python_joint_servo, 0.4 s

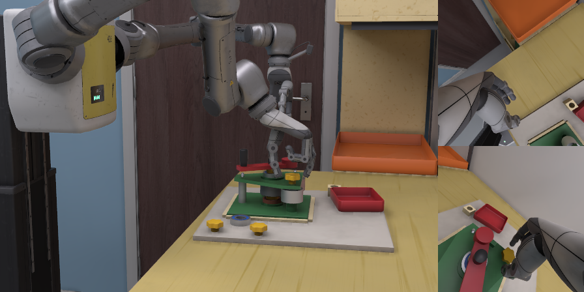R joints 111 42 -131 125 32 -51 130, 595 -62 114, 2 0 -100, 99 10 2, 29, tips 13 19 134, 16 82 135, 7 47 80, -11 43 72. L joints 64 83 -59 125 99 -80 146, 544 291 189, 0 -71 -70, 0 -70 71, 34, tips 15 -26 134, 26 -76 136, 7 -75 135, -11 -43 72. Torso joints 743. Base. Camera 675 -1395 411, -18 97 -18, 98 18 0
right.servo_j([1.936, 0.733, -2.291, 2.184, 0.567, -0.883, 2.273])
right.gripper.move(0.029)
right.move_thumb(0.013, 0.019, 0.134)
right.move_index(0.016, 0.082, 0.135)
right.move_middle(0.007, 0.047, 0.080)
right.move_ring(-0.011, 0.043, 0.072)
left.servo_j([1.118, 1.451, -1.037, 2.176, 1.732, -1.398, 2.541])
left.gripper.move(0.034)
left.move_thumb(0.015, -0.026, 0.134)
left.move_index(0.026, -0.076, 0.136)
left.move_middle(0.007, -0.075, 0.135)
left.move_ring(-0.011, -0.043, 0.072)
torso.move(0.743)
base.move(0.000, 0.000, 0.000)

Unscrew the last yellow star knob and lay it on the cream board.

right.servo_j([1.892, 0.758, -2.258, 2.171, 0.547, -0.876, 2.202])
right.gripper.move(0.021)
right.move_thumb(0.015, 0.025, 0.134)
right.move_index(0.016, 0.077, 0.135)
left.move_index(0.026, -0.075, 0.136)
left.move_middle(0.007, -0.076, 0.135)
left.move_ring(-0.012, -0.043, 0.071)
